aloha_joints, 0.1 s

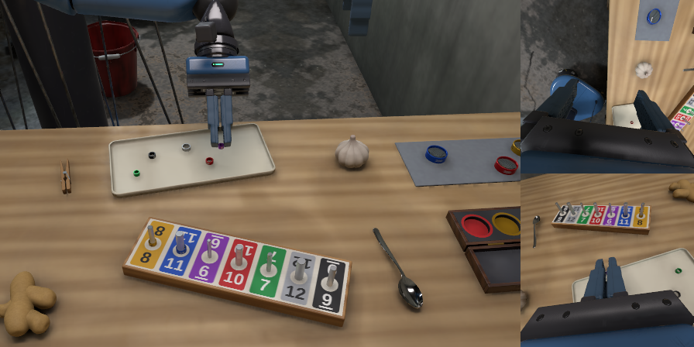R joints -34 -2 87 -54 -84 -88, 472 -169 74, 49 -64 -59, -79 -61 0, 8. L joints -15 23 93 0 -111 -136, 558 90 197, 8 -2 -100, 48 -87 6, 94. Torso joints 769. Camera 805 -637 546, -35 63 -69, 85 52 4
[-0.255, 0.396, 1.631, 0.002, -1.943, -2.380, 1.00, -0.592, -0.028, 1.514, -0.943, -1.471, -1.538, 0.08, 0.769]

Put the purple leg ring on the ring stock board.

[-0.255, 0.396, 1.631, 0.001, -1.943, -2.381, 1.00, -0.457, -0.019, 1.542, -0.944, -1.406, -1.634, 0.00, 0.769]
